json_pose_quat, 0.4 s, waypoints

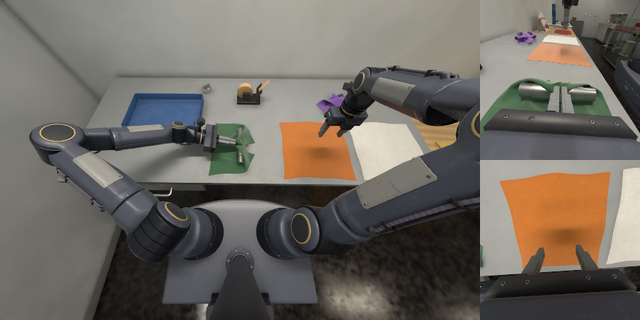R 406 -350 983, 0 0 -100, -1 -100 0, 62. L 417 31 904, 0 -95 -31, -100 0 0, 3. Base. Head 0 63. Camera 36 0 1488, 45 0 -89, 0 -100 0
{"right": {"position": [0.406, -0.350, 0.983], "rotation": [0.002, 1.000, -0.003, 0.000], "gripper": 0.062}, "left": {"position": [0.417, 0.031, 0.904], "rotation": [0.416, 0.570, -0.574, 0.416], "gripper": 0.003}, "base": [0.000, 0.000, 0.000], "head": [-0.002, 1.100]}

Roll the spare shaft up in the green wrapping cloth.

{"right": {"position": [0.406, -0.351, 0.983], "rotation": [0.001, 1.000, 0.005, 0.001]}, "left": {"position": [0.417, 0.029, 0.902], "rotation": [0.415, 0.571, -0.575, 0.415], "gripper": 0.006}}
